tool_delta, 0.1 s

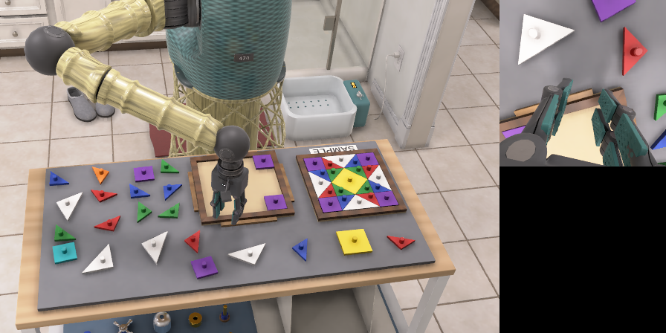R 14 1204 1113, 0 100 0, -92 0 39, 40. Base. Camera 2124, 4 68 73, 100 -6 0

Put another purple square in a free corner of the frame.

R554499500500500505500 B500500500
